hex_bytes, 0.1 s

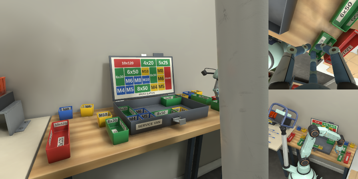R 433 187 633, -2 100 -1, 91 2 41, 15, tips 0 -15 147, 13 8 146, -14 8 147. Base. Camera 268, 0 23 97, 100 0 0

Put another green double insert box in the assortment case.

7FD82783C800800800E53800800800800800800800800800800800800
